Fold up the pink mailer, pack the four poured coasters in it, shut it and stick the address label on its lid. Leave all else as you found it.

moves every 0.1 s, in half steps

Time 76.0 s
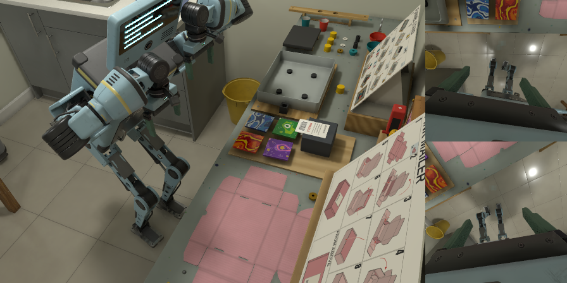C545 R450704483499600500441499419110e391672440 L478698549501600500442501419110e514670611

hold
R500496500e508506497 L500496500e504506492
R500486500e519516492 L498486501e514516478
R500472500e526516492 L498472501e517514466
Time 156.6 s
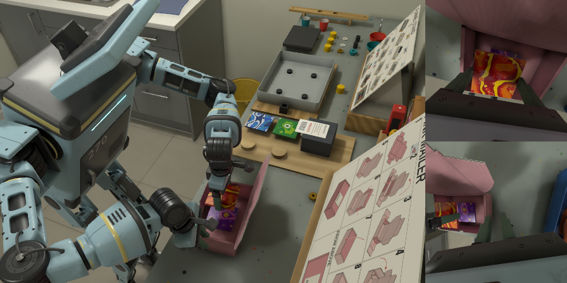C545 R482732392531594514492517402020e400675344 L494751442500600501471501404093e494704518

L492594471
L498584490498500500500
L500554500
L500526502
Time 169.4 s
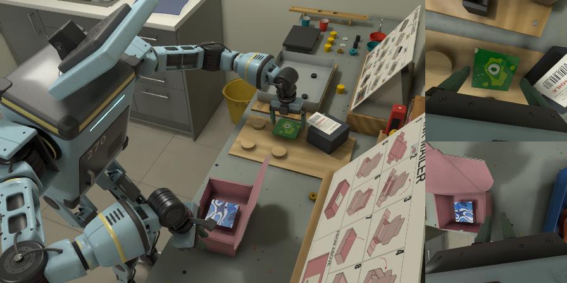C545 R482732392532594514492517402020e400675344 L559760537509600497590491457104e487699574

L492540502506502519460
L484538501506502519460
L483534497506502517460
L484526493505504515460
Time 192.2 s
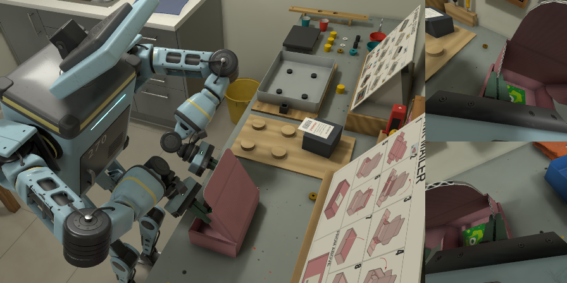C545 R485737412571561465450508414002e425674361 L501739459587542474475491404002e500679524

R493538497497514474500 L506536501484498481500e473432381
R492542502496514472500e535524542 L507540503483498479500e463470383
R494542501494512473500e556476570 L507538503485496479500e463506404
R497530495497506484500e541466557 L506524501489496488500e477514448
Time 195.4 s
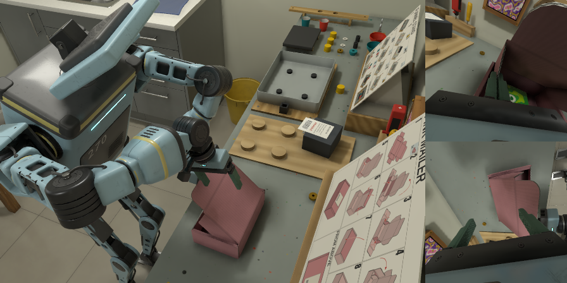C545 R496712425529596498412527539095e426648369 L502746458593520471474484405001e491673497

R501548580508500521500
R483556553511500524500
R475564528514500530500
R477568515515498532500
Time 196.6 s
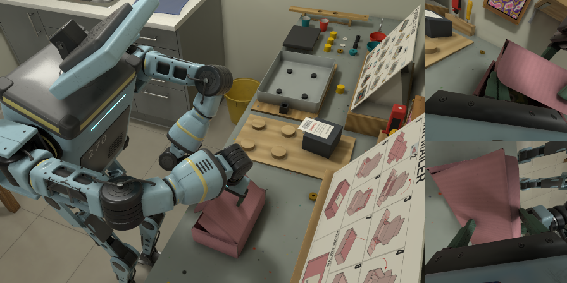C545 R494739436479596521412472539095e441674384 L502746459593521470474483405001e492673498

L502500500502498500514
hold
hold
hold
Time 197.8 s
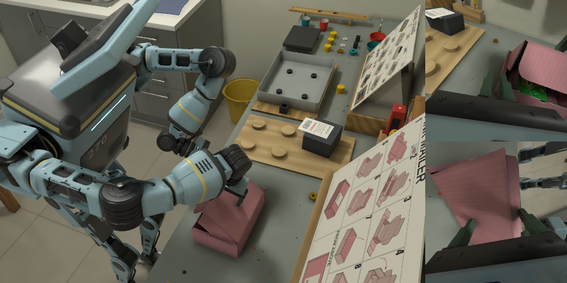C545 R494740436480596521412473539095e441674383 L497747472586545476473500404015e495664508

hold
hold
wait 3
R501512496496500493461 L520494516472478522524
R501516496493500485500 L537488531444458545500
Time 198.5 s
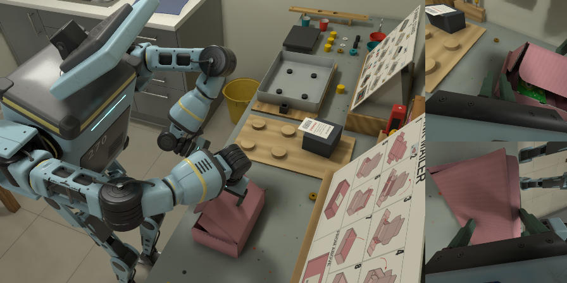C545 R494740436482596520411476540091e441674383 L498746473585549478479491403015e497663513

R503518495490498482500 L543484538432450553500
R503520497490498480500 L541484538430448554500
R499532496489500478500 L540484534432448553500
R499540496489500476500e493490487 L544484532432450553500e467506662
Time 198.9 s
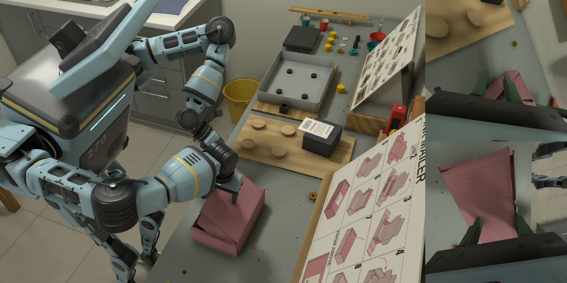C545 R494742436500599511409495541062e439670379 L507743481569569477529445421039e498661550

R495540497490500480500 L548486535433450551500e454514651
R486538501492500483500 L550486541434448547500e444544641
R478538505496500493505 L556490552433444543500e433568635
R477540505 L567496566435440538500
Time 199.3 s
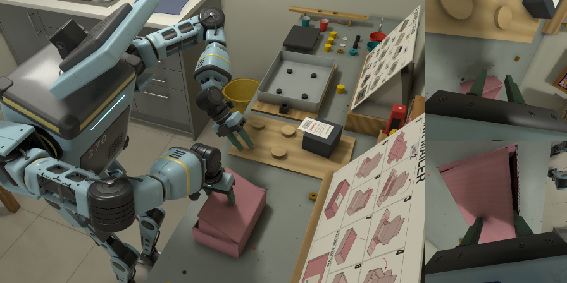C545 R493747436519598503410516541061e437667378 L517740491554577465573437474039e487670581

R480534502 L575494572434436536500
R482528502505498515500 L572494571435436538500
L572494571435436538500
R484524501506498517490 L575494572434436536500
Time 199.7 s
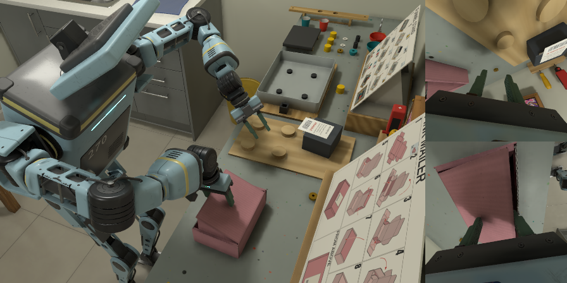C545 R492748437521598503410518541063e437667378 L533739506552572454584464540039e473676597

L575494572434436536500
L574492570434438536500
L564494562438444538500
R484522501506498517504 L551498548447454538500e497498503
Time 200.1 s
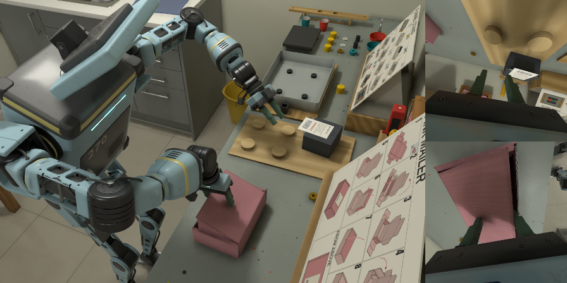C545 R492748437521598502410518541062e437667378 L548738521556563446559516580039e467678602

L543500538452462535500
L532500526456470532500
L523504522460474533500
L520502518462478533500e500518498
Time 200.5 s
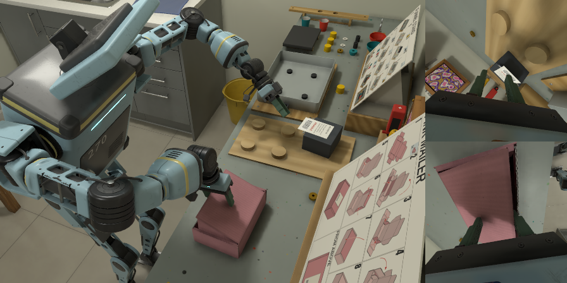C545 R492748437521598502410518540062e437667378 L555738528555558440529554579039e467678602

L520502518458476535500e500524498
L523504522453472539500e500526498
L529502522448470542500
L532504526439466548500
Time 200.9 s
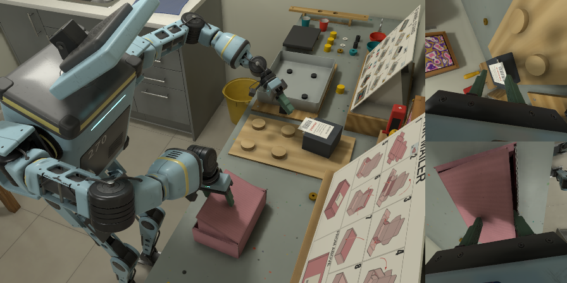C545 R492748437521598502410518540062e437667378 L560739532552551432496581558039e467683601

L537500529435462551500
L525502523455472538500
L512500510477488519500
L504500501491496506500
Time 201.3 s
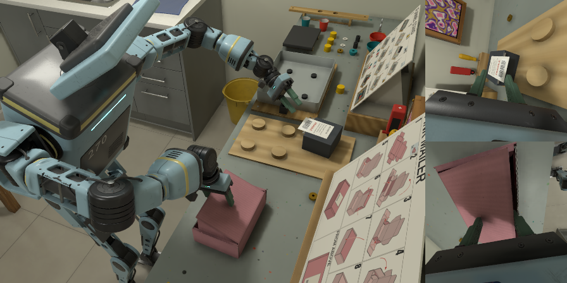C545 R492748437521598502410518540062e437667378 L565739537553542426464590524039e469687600

hold
hold
hold
hold
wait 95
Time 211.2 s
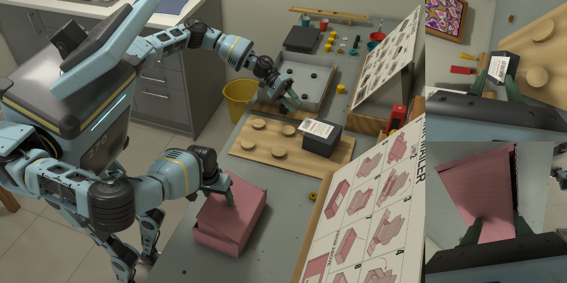C545 R492748437521598502410518540062e437667378 L565739537554541426463590523039e469687600

R480512512503502522510 L505516495500502500500
R474506524499506525508 L510532488500504500500
R486510519501504524500 L515540483
R493516508506502519500 L516536480
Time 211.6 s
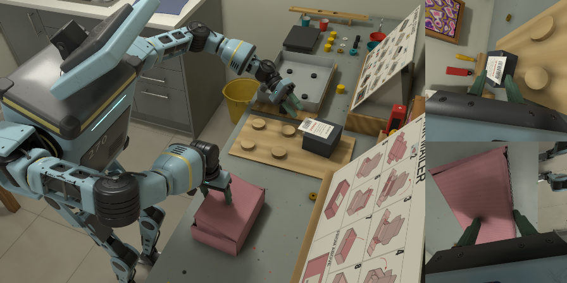C545 R490749440510599500410509543071e440668382 L567744535552541425463590524039e472690597

R498522500508500517500 L517530474
R500518498507500513500 L518524470
R500516498 L519518473
R500518498 L516514480
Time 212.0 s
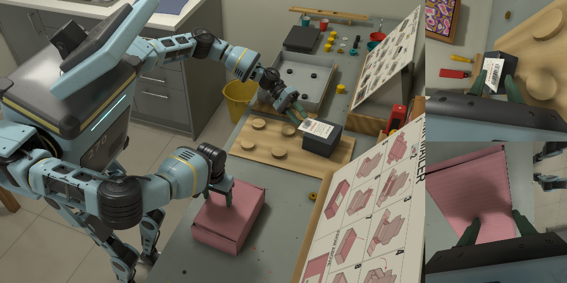C545 R489752440503600504410500544071e440671382 L571749529552541425464590524039e476695591

R501518496500498502500 L510508488
R501518496
hold
R500502498
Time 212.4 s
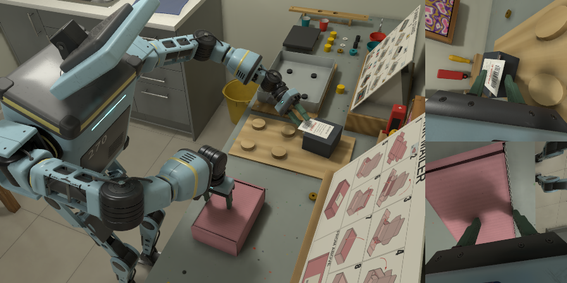C545 R489754440502600504410500543070e441673383 L572750527552541425463590524039e477695590

R500474498
R500446498
R500450498
R500472500
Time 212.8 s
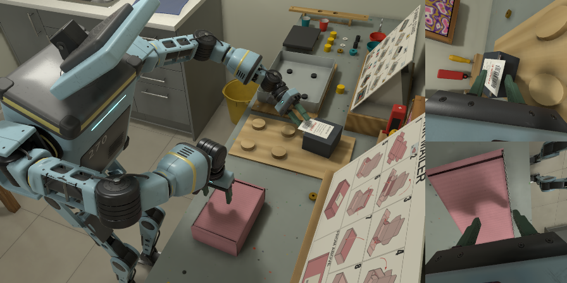C545 R489746440502600504410500543070e440669381 L572750527552541425464590524039e477695590

L500504500
R502498500
hold
hold
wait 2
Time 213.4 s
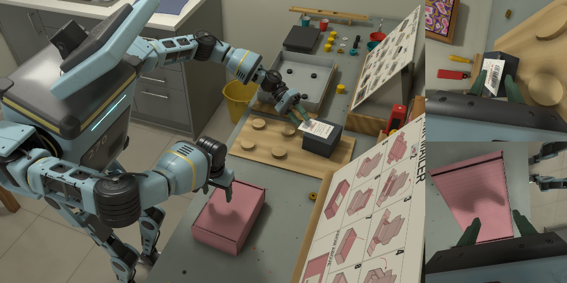C545 R489745440502600504410500543070e440668381 L572750527552541425463590524039e477696590

L498502500
hold
hold
hold
L500496500500500500460
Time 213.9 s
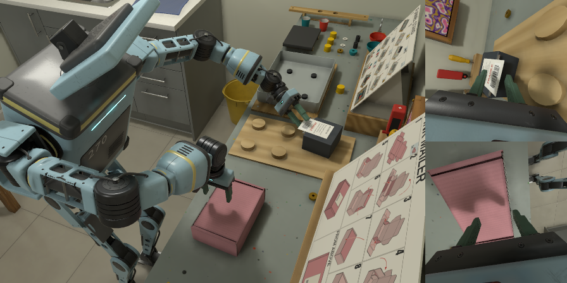C545 R489745440502600504410500543070e440668382 L572750527552541425463590524039e477696590

L502490500
L502488500
L502488498
hold
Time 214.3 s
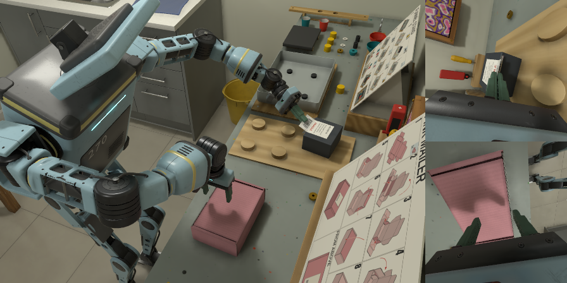C545 R489745440502600504410500543070e440668381 L572748527552541425464590524000e477694590

L500498500
hold
hold
R504494481500500500460 L505480497491500488500
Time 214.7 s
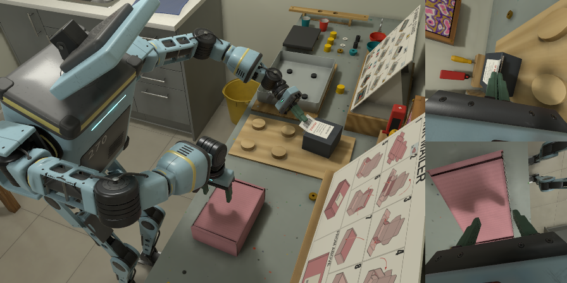C545 R489745440502600504410500543070e440668382 L572747527553540425465591524000e477694590

R508490461498500500460 L509458494482500475500
R512488452498500500460 L512450491479500470500
R512490452498500500460 L506452489482498471500
R511490457498500500461 L473458467488498482500
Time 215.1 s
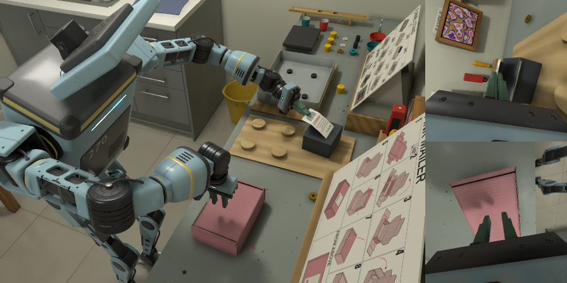C545 R492743430501600503410500543018e437667377 L574737524559518421484598511000e474700591

R509490457 L435464442494498493500
R507492466 L416480424500496500500
R509498474498500500500e497494497 L410498413500496502500
R510500479 L409508409
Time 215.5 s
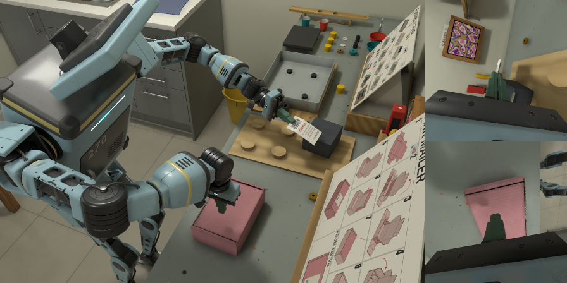C545 R494741423501600502410500543000e435666374 L555733507561517423485598510000e467702597

R510500481 L409510411500498500500
R508500480 L411508410500496500500
R508502478 L412506412500496500500e458594466
R508502478498502500500 L412506412e458596456
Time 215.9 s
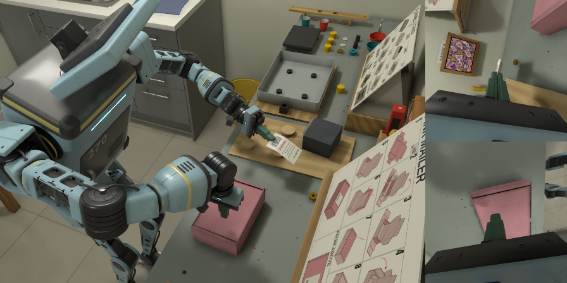C545 R496741418501600502410500543000e435666373 L536735488563517424485598509000e458719593

R508500480 L411508410498498500500e460592445
R508500480 L411508410498496500500
R510500478 L411506408500496500500
R508502478 L411508408
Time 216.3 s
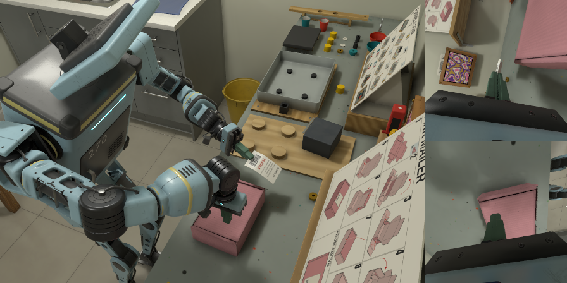C545 R497742414501600501410500544000e434667373 L517736469565516426485598508000e449739580

R508500480498500502500 L411506408500498500500
R509500484 L411508408500496500500
R507502486 L413510406500496500500
R504500489 L418516403500496500500
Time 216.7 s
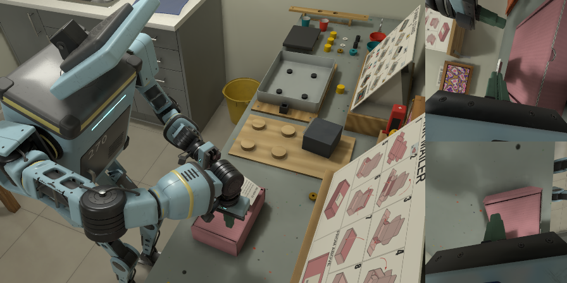C545 R499742410500600500410500544000e434667372 L498738449567516428485599508000e436753559

R501500496 L426520403500496500500
L451516431
L479508470
L497504495
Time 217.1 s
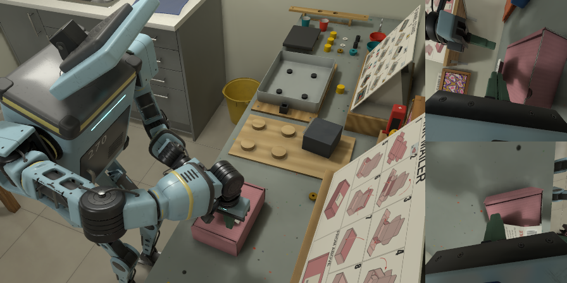C545 R499741410500600500410500544000e434668372 L489741437569516429485599508000e425758543

L500502500
hold
hold
R511506524 L500506500
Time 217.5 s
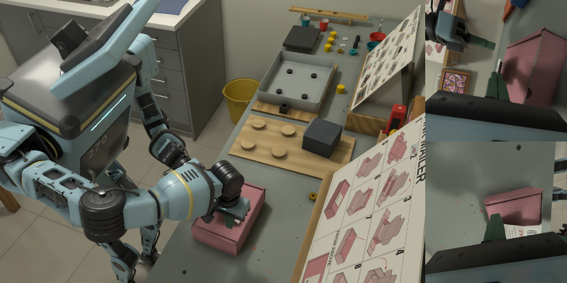C545 R499742410500600500410500544000e434668372 L489741437568516429485599508000e425758543

R523510550 L500514500
R529516561 L500520500
R529520557 L498518498
R525528552 L500518498
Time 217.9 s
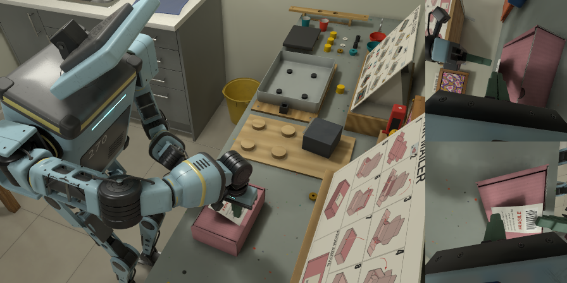C545 R505746423499600500410499544000e440671383 L489745437568516429484598508000e424758544

R522532546 L502518500
R514534530 L502512500
R506532511 L500504500
R500532498
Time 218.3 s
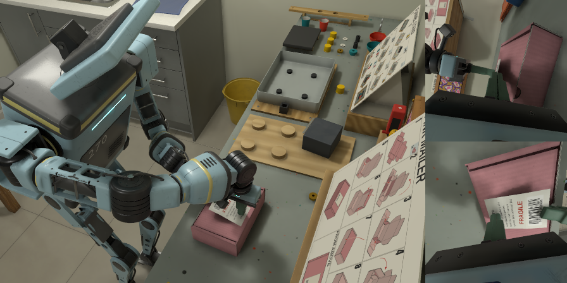C545 R508753428500600500410500544000e444676390 L489747437568516429485599508000e423758544

R500528498
R500518500
hold
hold
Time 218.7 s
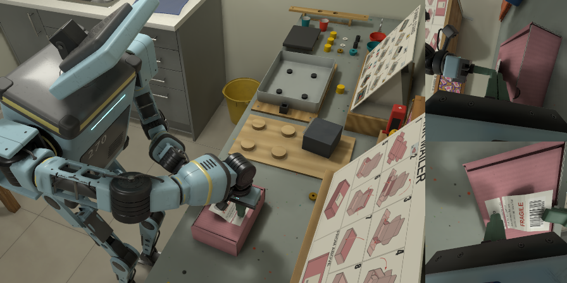C545 R508754428500600500410500544000e444678390 L489747437568517429485598508000e423758544

L502500500500500500500
hold
hold
hold
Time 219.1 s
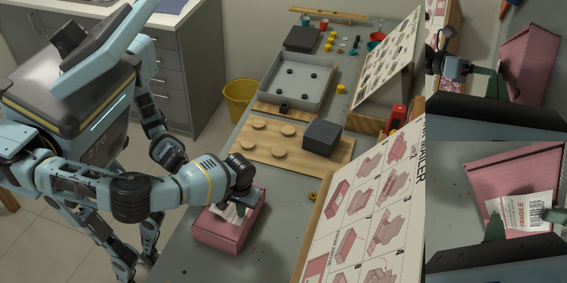C545 R508754428500600500410500544000e444678390 L489747437568517429485598509000e423758544

L502500500498500500516
R502516500 L500500502
L494496509
L485494517
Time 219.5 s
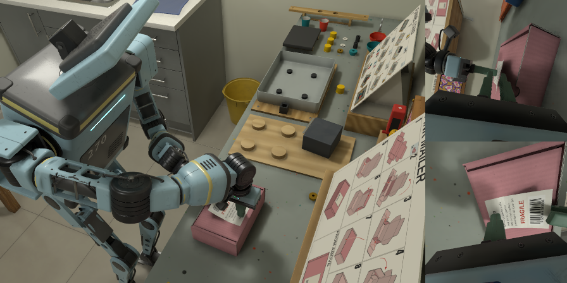C545 R508754428500600500410500544000e444678390 L488747438568516429485598508016e423758544

L475492528
L470492531
L470494533
L472494531
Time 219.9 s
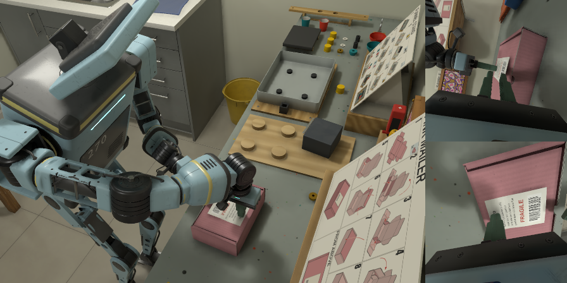C545 R508754428500600500410500544000e444678390 L481745445568517429485598508016e417757551

L483496518
L497498505
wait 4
L504502499
hold
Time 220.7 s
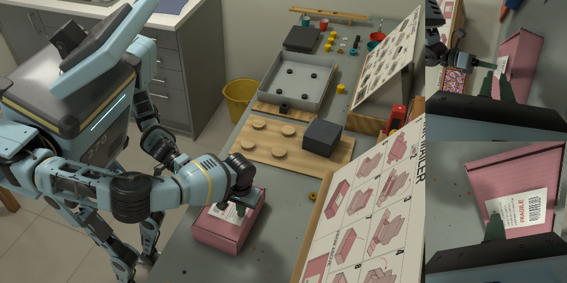C545 R508754428500600500410500544000e444678390 L480745446568516429485598508016e415757554

hold
hold
R500498498 L518492537500500500540
R494484501 L534484575500500500540
R469484517 L548476584498500500540
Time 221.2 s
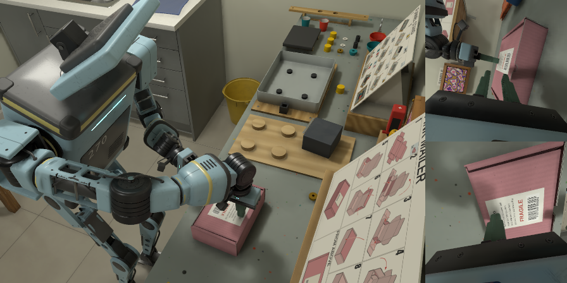C545 R507753428500600500410500544000e444677389 L483743454568517429484598508033e418755562

R443496529 L561472575498500500527
R455518520 L567472567
R483530506 L569474565
R498524502 L571474567
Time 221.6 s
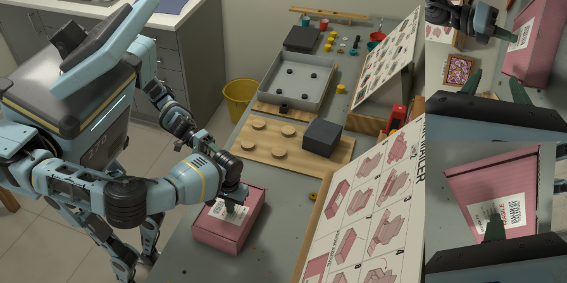C545 R499754432500600500410500544000e442675386 L497737469568516429484599507060e431746578

R500514502 L567476564
R500498500 L543486540
R495482503 L517496513
R463482518 L502498500
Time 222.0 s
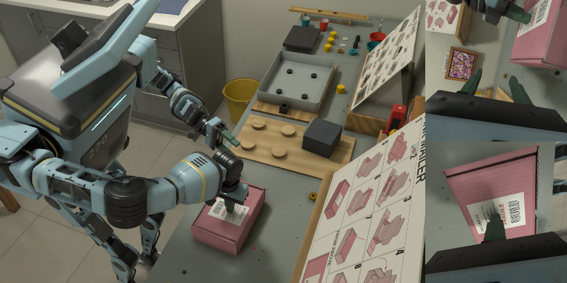C545 R499753432500600500410500544000e442675385 L507734478568516428484598507060e438738586

R433494533
R448518525
R482534510
R498528500
